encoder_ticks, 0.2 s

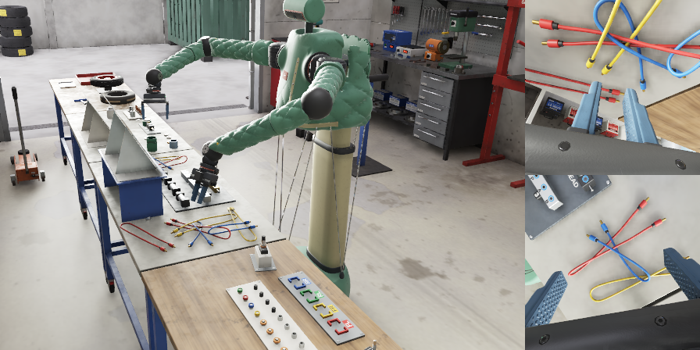R joints 89 68 -100 108 97 -64 -34, 741 -375 1093, 10 31 -95, 94 -33 0, 110. L joints 93 55 -123 108 48 -60 -83, 780 381 953, 42 21 -88, -43 90 0, 26. Torso joints 849. Base. Camera 1396 2229 1866, -41 -83 -38, -90 43 2
3058,2816,914,3271,3147,1325,1666,110,3104,2678,647,3279,2595,1370,1107,26,849,0,0,2048

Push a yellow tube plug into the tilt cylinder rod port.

3058,2817,914,3272,3148,1325,1666,110,3064,2649,639,3228,2488,1451,1089,26,848,0,0,2048
